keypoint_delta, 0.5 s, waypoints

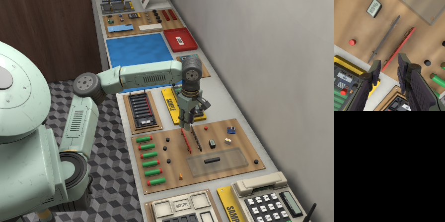R 83 870 909, -1 100 0, -66 -1 -75, 30. Base. Camera 1783, 0 67 75, 100 0 0

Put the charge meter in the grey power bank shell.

R592526461518499474486500527 B500500500
